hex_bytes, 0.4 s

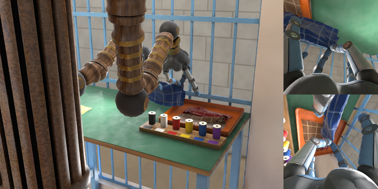R 171 453 1461, 22 90 37, 80 -38 45, 0, tips 0 -10 176, 115 0 177, 0 9 176, -116 0 177. L 7 453 1558, 22 90 38, -80 39 -46, 0, tips 0 11 174, 121 0 175, 0 -9 172, -115 0 177. Base. Camera 618, -1 33 94, 100 2 0

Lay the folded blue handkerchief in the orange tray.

53F9227D97DE80A7F5FFF800800800800800800800800800800800800AC06DD7DA82980080FFFF800800800800800800800800800800800800800800800
